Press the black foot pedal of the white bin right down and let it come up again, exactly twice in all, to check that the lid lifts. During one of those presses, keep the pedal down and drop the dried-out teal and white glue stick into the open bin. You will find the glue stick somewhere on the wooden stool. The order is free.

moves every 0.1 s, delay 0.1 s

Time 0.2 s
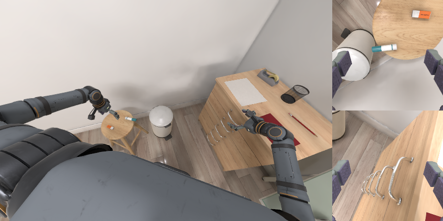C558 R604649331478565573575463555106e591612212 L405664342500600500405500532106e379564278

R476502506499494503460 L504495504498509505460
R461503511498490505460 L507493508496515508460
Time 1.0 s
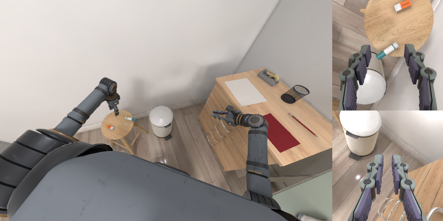C558 R570653341448564557559479578000e571621232 L412658352469595494439485578052e403604278

R432506518496483509500 L519481521490535521500
R432506518495483510500 L518481521489535521500
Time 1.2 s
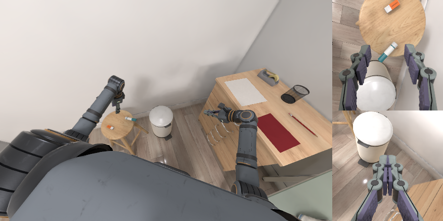C558 R561654344442563551554483582000e568621236 L414656354461592495453484587052e408608279

R432506517495482510500 L518482521489535521500
R433506517495482510500 L518482521489535520500
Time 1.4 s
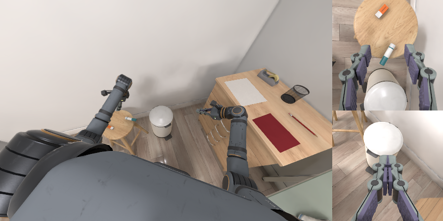C558 R550655347433561543546488588000e562620243 L417653358450586499473485595052e418613282

R435505516496483509500 L517483519490533519500
R439505516496484508500 L515485517491529517500
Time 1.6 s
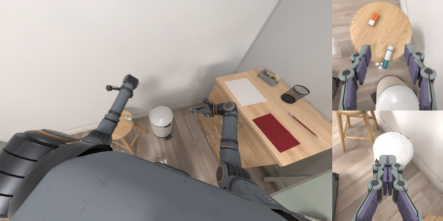C558 R535657351424557532535494594000e556616255 L421649363439579506499491600052e431617282

R449504513497487507500 L511489513493522513500
R463502509497491505500 L508492509495515509500
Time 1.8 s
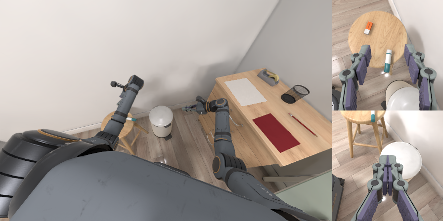C558 R527658353420554525528497596000e554614258 L423647365435575511512496599052e434618282

R479501504498495503500 L504494505498509505500
R491500501 L502496501
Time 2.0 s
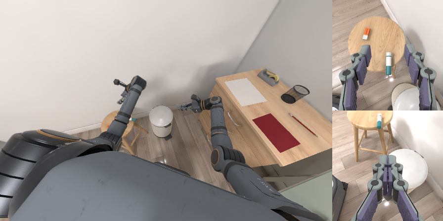C558 R520658355417552519523500597000e553608266 L424646367432572515521500598052e438619281

hold
hold
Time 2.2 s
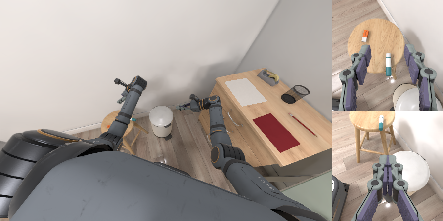C558 R520658355417552519522500598000e553608266 L424646367432571516522500597052e438619281

hold
hold
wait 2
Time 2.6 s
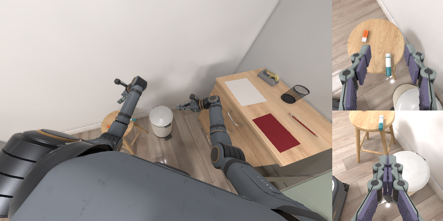C558 R520659355417552519522500598000e552608267 L424646367432571516522499597052e438619281

R501498498 L501498498
hold
R501498498
hold
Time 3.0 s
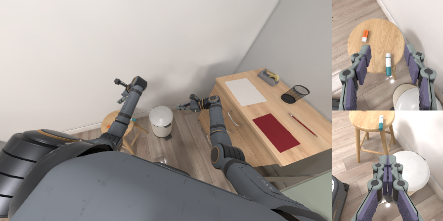C558 R520658355417552519522500597000e552608266 L424646366432571516522499597052e438619281

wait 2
R501501499 L500501499
R501506499e501505502 L500506499e502507502
R501512499e501512502 L500512499e502513502
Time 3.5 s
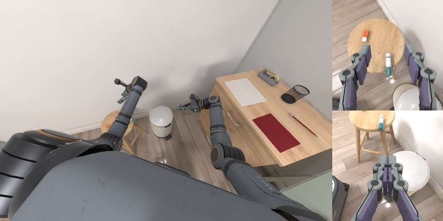C558 R520659355417552519522500598000e553608267 L424646367432571516522499597052e438619281

R500518499e500520501 L501518499e502520502
R500522499e501523501 L500522499e502524502
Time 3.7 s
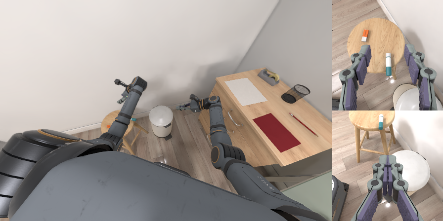C558 R520659355417552519522500598000e553608267 L424646367432571516522499598052e438619281

R500527499e501524502 L500527499e502526501
R500531499e502524503 L500530499e502527500
